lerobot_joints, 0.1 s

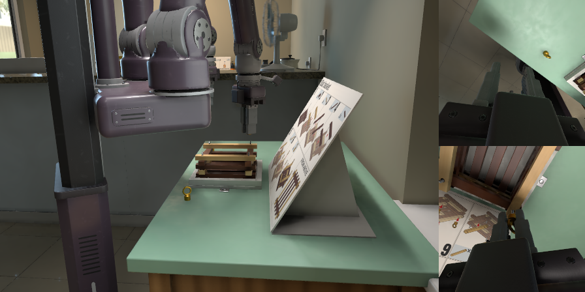R joints -38 18 34 109 0 19 -149, 310 7 125, 0 0 -100, -14 99 0, 13. L joints 27 -1 41 116 0 24 -28, 296 307 171, -1 -1 -100, -3 -100 1, 36. Torso joints 788. Base. Camera -151 -907 338, 36 90 -25, 92 -38 -2
{"right_j1.pos": -38.1, "right_j2.pos": 17.5, "right_j3.pos": 34.3, "right_j4.pos": 109.1, "right_j5.pos": -0.2, "right_j6.pos": 18.7, "right_j7.pos": -149.5, "right_grip.pos": 14, "left_j1.pos": 26.6, "left_j2.pos": -1.2, "left_j3.pos": 41.2, "left_j4.pos": 116.4, "left_j5.pos": 0.1, "left_j6.pos": 24.1, "left_j7.pos": -28.5, "left_grip.pos": 38, "t1.pos": 787.9, "forward.pos": 0.0, "left.pos": 0.0, "turn_left.pos": 0.0}

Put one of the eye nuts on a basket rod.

{"right_j1.pos": -38.0, "right_j2.pos": 17.9, "right_j3.pos": 34.3, "right_j4.pos": 108.8, "right_j5.pos": -0.2, "right_j6.pos": 18.6, "right_j7.pos": -149.6, "right_grip.pos": 0, "left_j1.pos": 26.6, "left_j2.pos": -1.2, "left_j3.pos": 41.2, "left_j4.pos": 116.4, "left_j5.pos": 0.1, "left_j6.pos": 24.1, "left_j7.pos": -28.4, "left_grip.pos": 38, "t1.pos": 787.9, "forward.pos": 0.0, "left.pos": -0.1, "turn_left.pos": 0.0}
